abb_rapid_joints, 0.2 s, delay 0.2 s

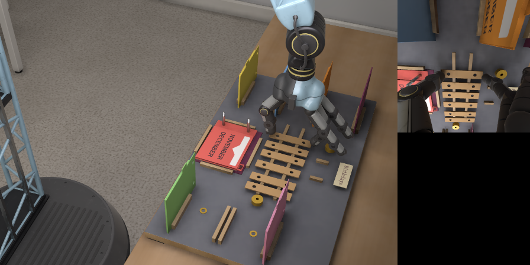R joints -8 78 -1 77 1 24 12, 785 85 54, 1 -1 -100, 99 -11 1, 85, tips 0 -55 176, 30 125 157, 0 53 178, -30 121 160. Torso joints 852. Camera 867 -978 1002, -21 71 -67, 96 28 -1
MoveAbsJ [-7.6,78.2,-1.1,77.3,1.3,24.3,12.4], vmax, fine, tool0;
g_MoveTo 84.7;
Set_thumb [0.0,-55.5,175.6];
Set_index [30.3,124.7,156.8];
Set_middle [0.0,52.5,178.1];
Set_ring [-30.3,121.0,160.3];
Set_torso [851.6];

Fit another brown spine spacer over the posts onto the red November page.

MoveAbsJ [-7.5,78.2,-1.0,77.3,1.3,24.1,12.4], vmax, fine, tool0;
g_MoveTo 79.4;
Set_thumb [0.0,-52.0,175.6];
Set_index [30.3,125.1,156.5];
Set_middle [0.0,49.0,178.1];
Set_ring [-30.3,125.1,156.5];
